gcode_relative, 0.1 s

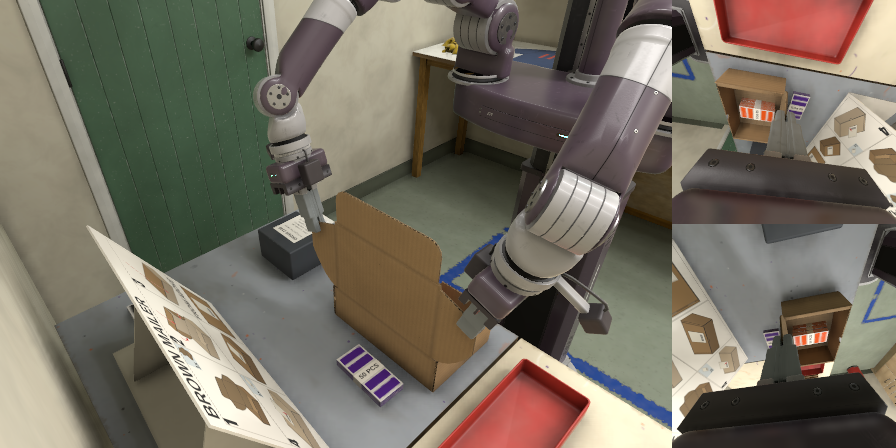R 563 -162 194, -2 34 -94, -100 -1 2, 2. L 564 161 196, -1 -33 -94, 100 -2 -1, 2. Base. Camera 960 357 643, -54 -62 -57, -74 67 -3

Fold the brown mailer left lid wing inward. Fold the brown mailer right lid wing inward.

T1 G91 G1 X0.0 Y0.0 Z0.0 A0.0 B0.0 C0.0 S0.0
T2 G91 G1 X-0.6 Y0.9 Z-1.0 A0.0 B0.0 C0.0 S0.0
